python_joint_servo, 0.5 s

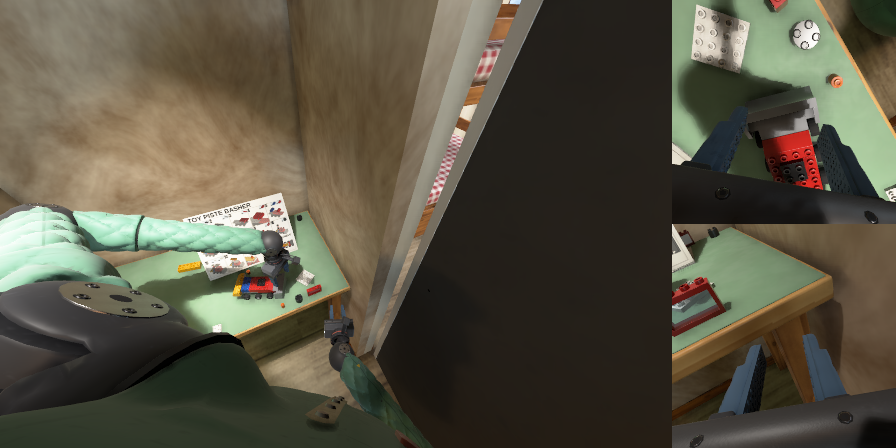R joints 2 12 -64 92 -61 -35 80, 504 210 -8, 82 47 -33, 48 -88 -5, 35. L joints 27 76 -67 120 57 -64 -42, 479 448 119, 0 -2 -100, -100 1 0, 64. Torso joints 903. Base. Head 25 45. Camera 130 41 915, 64 30 -71, 42 -91 0
right.servo_j([0.038, 0.216, -1.117, 1.608, -1.059, -0.603, 1.389])
right.gripper.move(0.035)
left.servo_j([0.467, 1.321, -1.163, 2.091, 0.997, -1.125, -0.734])
left.gripper.move(0.064)
torso.move(0.903)
base.move(0.000, 0.000, 0.000)
head.move(0.437, 0.786)

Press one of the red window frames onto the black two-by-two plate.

right.servo_j([0.037, 0.217, -1.118, 1.611, -1.060, -0.605, 1.386])
left.servo_j([0.593, 1.097, -1.278, 2.038, 0.901, -1.249, -1.230])
left.gripper.move(0.079)
head.move(0.434, 0.785)
